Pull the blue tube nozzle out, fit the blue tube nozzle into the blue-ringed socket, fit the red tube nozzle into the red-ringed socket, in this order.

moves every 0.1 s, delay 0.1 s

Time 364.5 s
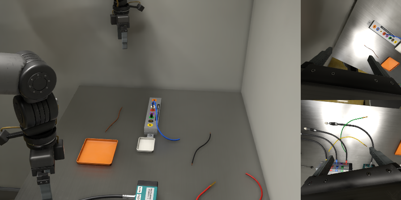C529 R439654417500600500480500598110e390563389 L473640622500600500520500402110e426539592

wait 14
B502500499
B504500498
B506500497
B508500497
B509500496
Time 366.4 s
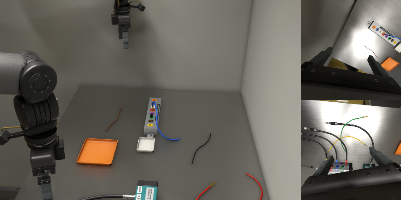C529 R440654417500600500481500598110e391563389 L474640621500600500519500402110e427539591

B510500496
B510500495
B510500496
B509500496
B508500497
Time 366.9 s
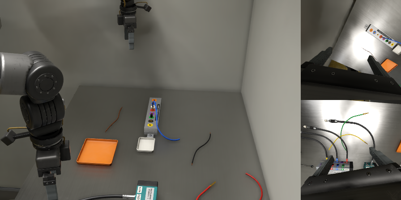C529 R443654417500600500482500598110e394563389 L480640620500600500518500402110e433539591

B507500497
B505500498
hold
hold
hold
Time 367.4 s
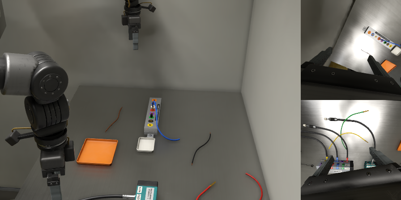C529 R445654416500600500483500599110e395563389 L484640619500600500517500401110e437539591

hold
hold
hold
hold
hold
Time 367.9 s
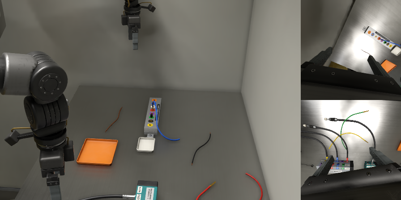C529 R445654416500600500483500599110e395563389 L484640619500600500517500401110e436539591

hold
hold
hold
hold
hold
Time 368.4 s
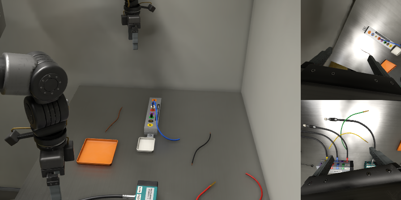C529 R445654416500600500483500599110e395563389 L484640620500600500517500402110e436539591

hold
hold
hold
hold
hold
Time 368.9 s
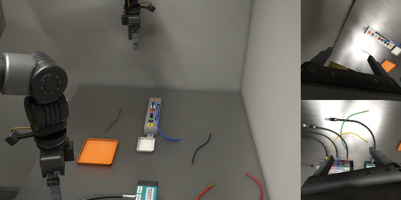C529 R445654416500600500483500599110e395563389 L484640620500600500517500402110e436539591

hold
hold
R502503504500497497493
R505507508501494494484
R509512514502489489500e485531496
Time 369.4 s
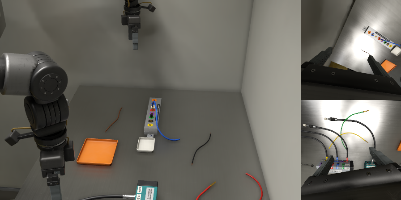C529 R445654417501600500482500598110e395564389 L484640620500600500517500402110e436539591

R513517520502485485488e481536497
R516521526502481481500e477539498
R521523532503478478488e476542501
R523524537503477478500e477544503
R525523540502477479488e483548508
